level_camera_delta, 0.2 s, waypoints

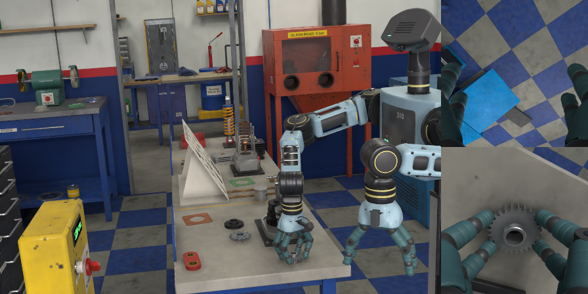R 168 701 1475, 0 100 0, -87 0 -49, 41, tips 19 -29 131, 19 29 132, -19 28 132, -19 -27 132. L 296 516 1033, 0 100 0, 87 0 -49, 110, tips 19 63 131, 19 -63 131, -19 -63 131, -19 63 131. Base. Camera 1517, -2 24 97, 100 7 0

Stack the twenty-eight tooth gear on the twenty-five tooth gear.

R500503500499501500481t500515496i500479493m500480493r500520493 L500500500500500500501t500501501i500499500m500500500r500501500 B500499500
